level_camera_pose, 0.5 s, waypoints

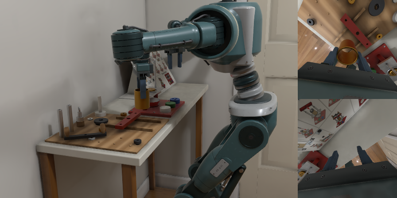R 130 303 1795, 0 100 0, 76 0 65, 59. L -37 314 1255, 0 100 0, -18 0 98, 57. Base. Camera 455, -1 26 97, 100 3 0
R533576699500600500576500565059 L491578564500600500482500598057 B500500500

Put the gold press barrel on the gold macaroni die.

L505570609500600499478501598047
